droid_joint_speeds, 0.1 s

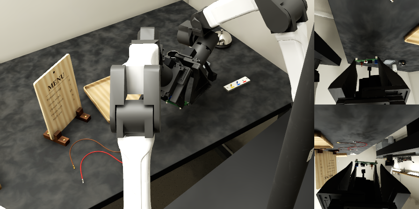R joints 7 26 101 61 26 -89, 383 -128 108, -17 88 -44, -98 -11 16, 75. L joints 43 37 74 42 62 -30, 381 -88 112, -4 -62 -79, 98 13 -15, 59. Camera -258 489 903, 57 -46 -68, -66 -75 -4

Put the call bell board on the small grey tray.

[0.01, 0.00, 0.08, -0.12, 0.00, 0.03, 0.00, 0.00, 0.00, 0.00, 0.00, 0.00, 0.00, 0.35]
